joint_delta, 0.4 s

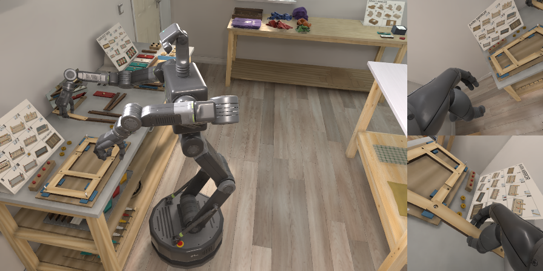R joints 62 33 -34 55 76 -82 -52, 608 -288 140, 0 0 -100, 54 84 0, 25, tips 15 27 124, 23 68 125, 7 67 125, -9 36 60, -21 41 52. L joints 27 128 -19 118 -49 49 172, 333 395 362, 0 0 -100, -95 30 0, 46, tips 15 -16 124, 24 -77 125, 6 -77 125, -10 -40 66, -22 -39 60. Torso joints 384. Base. Camera 209 1283 1119, -19 -76 -62, -97 23 1

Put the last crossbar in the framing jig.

R540485475508483508583485t502516495i499493498m500491497r500500500l500500500 L500500500501500499500501t500500500i500501500m500500500r500500500l500500499 B500500500
